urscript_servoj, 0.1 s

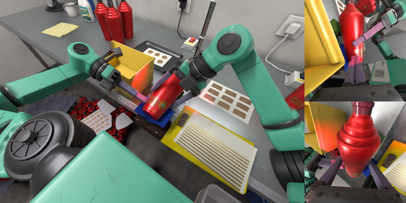R joints 70 2 -56 77 -91 95 60, 339 160 88, -30 49 -82, 9 -84 -53, 76. L joints 97 121 -110 123 -34 74 -21, 289 209 95, 15 -90 -42, -23 -44 87, 1. Torso joints 692. Camera 110 43 414, 48 34 -81, 58 -81 0
servoj([1.2149, 0.0391, -0.9724, 1.3477, -1.5802, 1.6599, 1.0425]) # right
rq_move(12) # right
servoj([1.6923, 2.1158, -1.9195, 2.1496, -0.5894, 1.2940, -0.3669]) # left
rq_move(252) # left
set_torso([0.692])

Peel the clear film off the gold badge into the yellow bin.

servoj([1.2107, 0.0369, -0.9747, 1.3384, -1.5820, 1.6564, 1.0310]) # right
rq_move(44) # right
servoj([1.6908, 2.1125, -1.9200, 2.1393, -0.5908, 1.2977, -0.3700]) # left
rq_move(255) # left
